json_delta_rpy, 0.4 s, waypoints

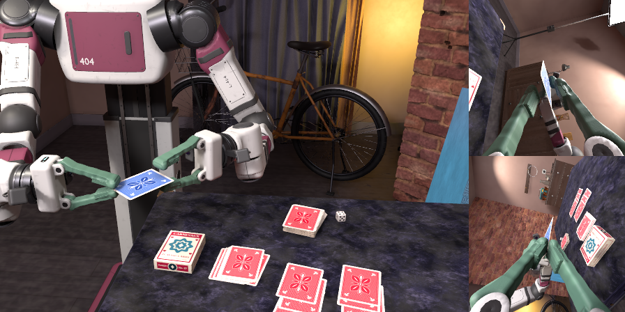R 513 139 149, -2 100 -1, -3 -1 -100, 0. L 462 214 150, 79 -61 -1, 2 1 100, 26. Camera 1128 398 481, -91 -9 -40, -9 100 0

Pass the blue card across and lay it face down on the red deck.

{"right": {"position": {"x": -0.4, "y": 0.0, "z": 0.2}}, "left": {"position": {"x": 1.8, "y": -1.3, "z": 0.6}, "rotation": {"roll": -0.1, "pitch": -0.3, "yaw": -0.1}, "grip": 0.00}}
